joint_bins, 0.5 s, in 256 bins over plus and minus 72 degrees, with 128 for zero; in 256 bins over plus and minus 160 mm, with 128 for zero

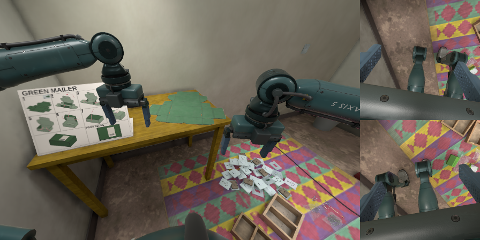R joints 100 47 -86 118 -79 97 -108, 383 -164 945, 0 0 -100, 0 -100 0, 110. L joints 116 49 -96 107 110 -98 59, 419 205 1007, 0 0 -100, 0 -100 0, 110. Torso joints 298. Base. Camera 117 9 1243, 81 8 -58, 10 -100 0

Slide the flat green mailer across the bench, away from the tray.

128 128 128 128 128 128 128 255 128 128 128 128 128 128 128 255 128 173 109 135
